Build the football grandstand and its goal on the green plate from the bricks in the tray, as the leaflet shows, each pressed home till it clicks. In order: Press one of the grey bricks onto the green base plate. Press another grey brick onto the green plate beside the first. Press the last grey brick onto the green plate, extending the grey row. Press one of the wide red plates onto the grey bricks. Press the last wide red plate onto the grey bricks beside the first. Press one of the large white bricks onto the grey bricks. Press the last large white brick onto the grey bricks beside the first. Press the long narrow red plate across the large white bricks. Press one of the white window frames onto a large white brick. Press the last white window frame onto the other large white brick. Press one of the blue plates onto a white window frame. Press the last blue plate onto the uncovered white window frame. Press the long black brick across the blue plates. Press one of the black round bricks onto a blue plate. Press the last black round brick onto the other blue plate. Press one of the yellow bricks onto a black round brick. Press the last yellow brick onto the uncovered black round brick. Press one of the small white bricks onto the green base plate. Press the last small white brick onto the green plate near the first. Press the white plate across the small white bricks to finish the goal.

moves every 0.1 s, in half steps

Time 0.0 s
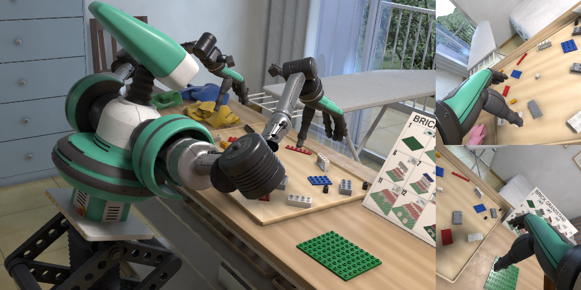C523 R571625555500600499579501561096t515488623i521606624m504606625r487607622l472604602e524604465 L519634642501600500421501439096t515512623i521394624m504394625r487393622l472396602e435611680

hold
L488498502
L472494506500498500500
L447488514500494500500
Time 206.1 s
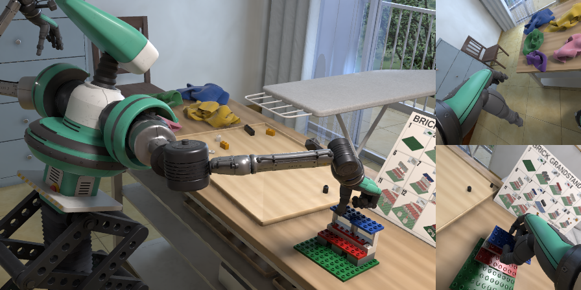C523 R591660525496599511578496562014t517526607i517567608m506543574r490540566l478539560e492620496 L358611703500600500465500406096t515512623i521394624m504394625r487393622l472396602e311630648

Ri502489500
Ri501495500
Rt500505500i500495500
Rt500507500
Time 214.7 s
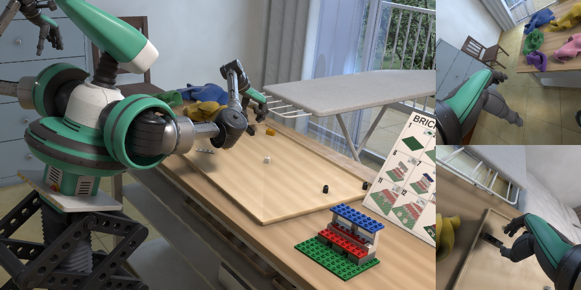C523 R540668704500600499593500536031t515524624i524570625m506570625r490540566l479539560e516642611 L358611703500600500465500406096t515512623i521394624m504394625r487393622l472396602e311630648

R493520531
R499516513
R501508504
hold
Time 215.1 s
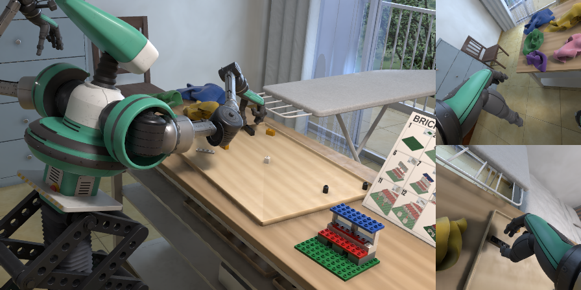C523 R540671707500600499593500536031t515524624i524570625m506570625r490540566l479539560e512642615 L358611703500600500465500406096t515512623i521394624m504394625r487393622l472396602e311630648

hold
hold
R496504500
R493510498503498501500
R496518500
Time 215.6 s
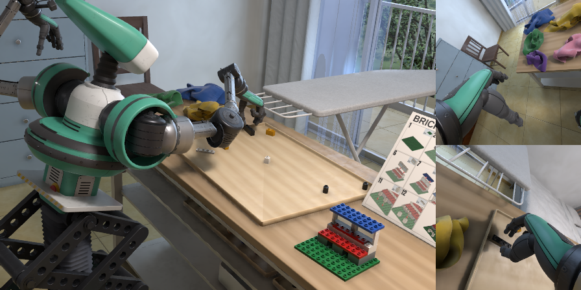C523 R539672707500600501593500536031t515524624i524570625m506570625r490540566l479539560e513643614 L358611703500600500465500406096t515512623i521394624m504394625r487393622l472396602e311630648

R499522498
R500522500
R500518500
R500514500
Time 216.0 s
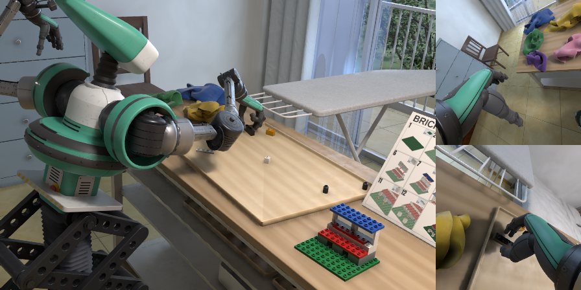C523 R539676707500600501593500537031t515524624i524570625m506570625r490540566l479539560e513645613 L358611703500600500465500406096t515512623i521394624m504394625r487393622l472396602e311630648

R500512500
hold
hold
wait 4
R499498498
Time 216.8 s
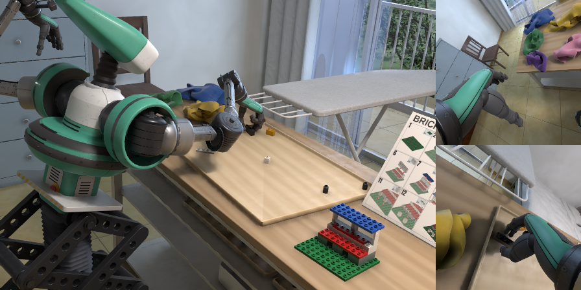C523 R539678707500600501593500536031t515524624i524570625m506570625r490540566l479539560e513646613 L358611703500600500465500406096t515512623i521394624m504394625r487393622l472396602e311630648

hold
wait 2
Rt500504500i500496500m500495500
hold
Ri500496500m500495500
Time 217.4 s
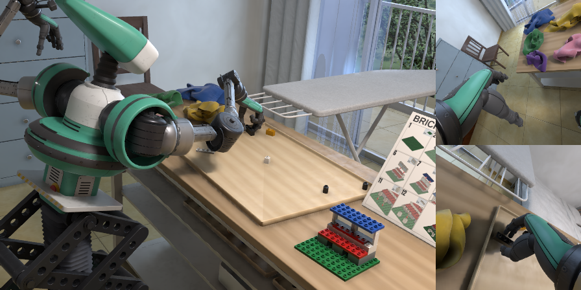C523 R539677707500600501593500536025t515526624i524567625m506566625r490540566l479539560e513646613 L358611703500600500465500406096t515512623i521394624m504394625r487393622l472396602e311630648

Rt500503500i500496500m500495500
Rt500503500i500496500m500495500
Rt500503500i500496500m500495500
Rt500503500i500496500m500495500
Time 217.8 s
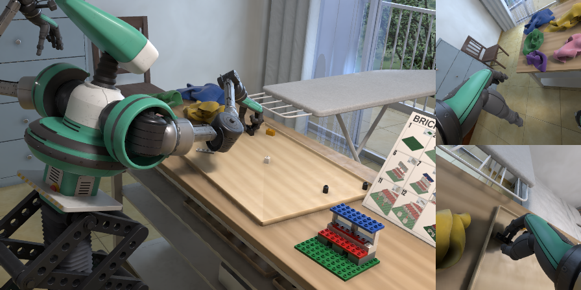C523 R539677707500600501593500536017t515530624i524562625m506560625r490540566l479539560e513646613 L358611703500600500465500406096t515512623i521394624m504394625r487393622l472396602e311630648

Rt500503500i500496500m500495500
Rt500499500i500495500m500499500
Ri500495500
Rt500504499i500499499m500497499
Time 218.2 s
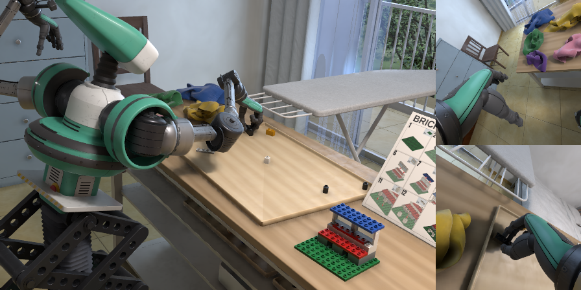C523 R539677707500600501593500536014t515529624i524558626m506558626r490540566l479539560e513646613 L358611703500600500465500406096t515512623i521394624m504394625r487393622l472396602e311630648

Rt501512498i499498499m500494498r500500498l500500498
Rt501517495i499496498m500492497r500500497
Rt501517495i499494498m499492496r500500497l501500497
Ri499492497m499491496r500500497
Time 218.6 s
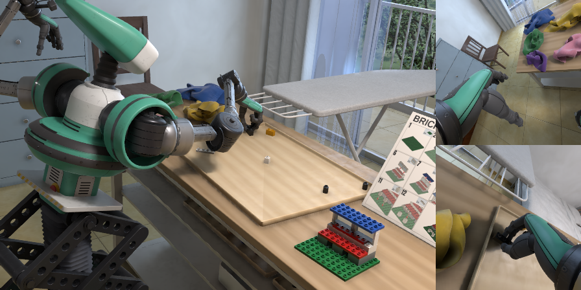C523 R539677707500600501593500536011t516532624i524559625m507557626r490540564l479539557e513646613 L358611703500600500465500406096t515512623i521394624m504394625r487393622l472396602e311630648

Rr500500497l501500497
R500498500r500500497
R500494500r500500497l500500498
R500486500r500500497l500500498
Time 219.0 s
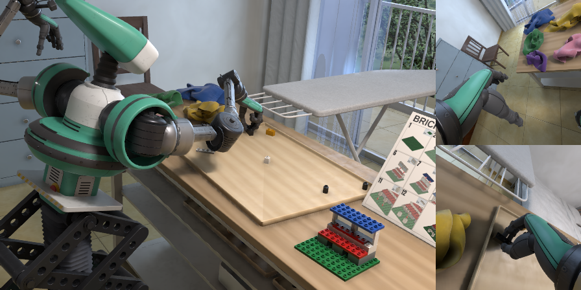C523 R539677707500600501593500536011t516532624i524558625m506557626r490540560l479539554e513646613 L358611703500600500465500406096t515512623i521394624m504394625r487393622l472396602e311630648

R500480500
R499476498i498493498r500501498l500501498
R499472498
R500474500
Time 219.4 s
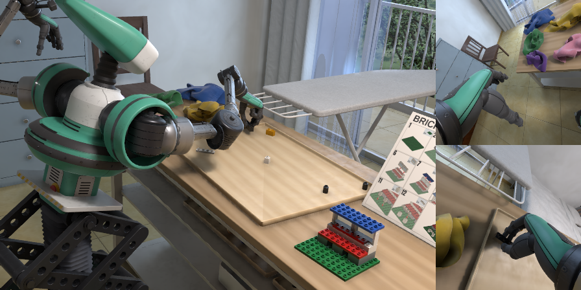C523 R539672707500600501593500536011t516532624i524558625m506557626r491541558l479540552e513644613 L358611703500600500465500406096t515512623i521394624m504394625r487393622l472396602e311630648

R500478500r499501499l500501499
R500488500
R500494500
Rr500502499l500501499
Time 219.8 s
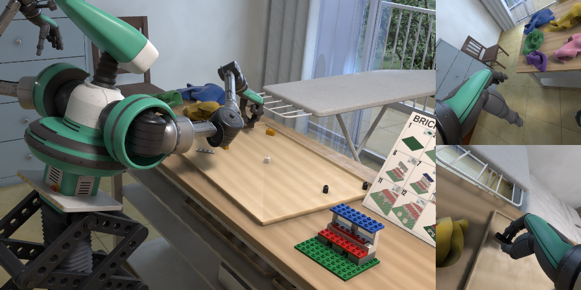C523 R539669707500600501593500536011t516532624i523558625m506557626r490541557l478541551e513642614 L358611703500600500465500406096t515512623i521394624m504394625r487393622l472396602e311630648

hold
hold
R503488486
R509476469500498500500
R519470443500496500500e543502451
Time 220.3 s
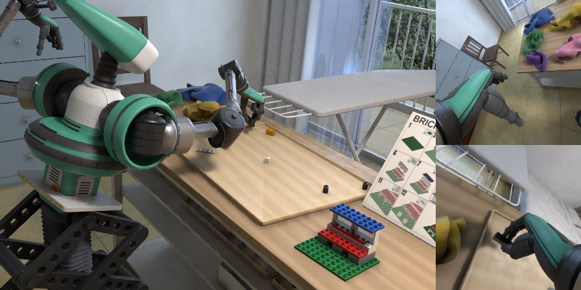C523 R540667704500600501593500537011t516532624i523558625m506557626r490543556l478542550e515643612 L358611703500600500465500406096t515512623i521394624m504394625r487393622l472396602e311630648

R524472422498496501500
R530474405498496501500
R531476398500494500500
R532478393500494500500
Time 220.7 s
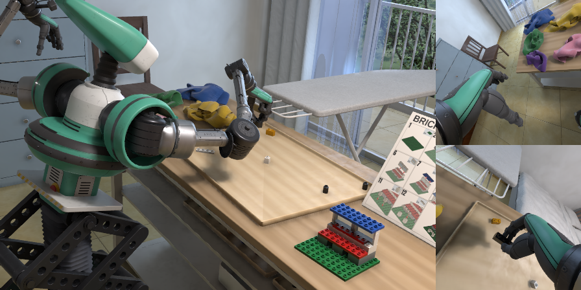C523 R545662686500600501592499540011t516532624i523558625m506557626r490543556l478542550e525646596 L358611703500600500465500406096t515512623i521394624m504394625r487393622l472396602e311630648

R532482393498494501500
R532482393498494501500e532504404
R532484393498494501500e526500402
R534484393498494501500e519498400
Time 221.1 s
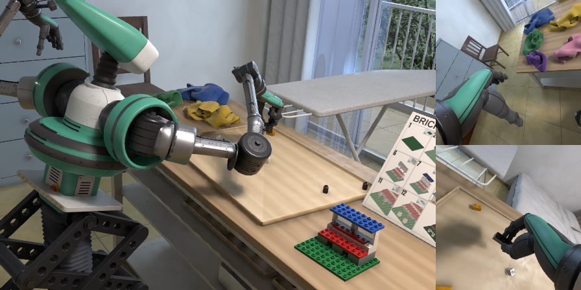C523 R552658664500600501590499544011t516532624i523558625m506557626r490543556l478542550e532648576 L358611703500600500465500406096t515512623i521394624m504394625r487393622l472396602e311630648

R534486393498494501500
R534484393
R532486393498496501500
R533486395498494501500
